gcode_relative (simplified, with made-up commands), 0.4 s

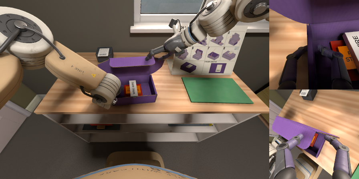R 507 -93 218, 40 52 -76, 46 -83 -32, 61, tips 0 -40 146, 0 37 146. L 499 116 25, 77 3 -63, 3 -100 -1, 18, tips 0 16 146, 0 -18 147. Base. Head 0 50. Camera 109 -1 473, 64 0 -77, 0 -100 0

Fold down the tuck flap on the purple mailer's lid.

T1 G91 G1 X2.4 Y-0.7 Z6.9 A-15.7 B2.9 C-0.7 S43.6
T1 M100 (thumb) 0.0 -0.1 -0.4
T1 M100 (index) 0.0 -2.2 -0.8
T2 G91 G1 X0.0 Y0.0 Z0.0 A0.0 B0.0 C0.0 S2.3
T2 M100 (index) 0.0 1.7 -0.8
